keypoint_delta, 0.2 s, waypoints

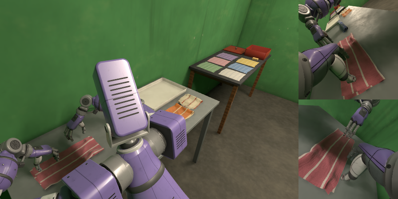R -395 792 763, 0 100 0, -65 0 -76, 64, tips 15 8 125, 21 86 125, 4 86 125, -12 87 121. L -475 792 562, -1 100 0, -63 -1 -77, 68, tips 15 -5 124, 21 -88 125, 4 -88 125, -13 -89 122. Base. Camera 1702, 3 56 83, 100 -5 0

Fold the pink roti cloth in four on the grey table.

R469500464507502503485499491t500493500i500507500m500507500r500506500 L569501509500501493505500507t500505500i500497500m500495500r500495500 B500500500
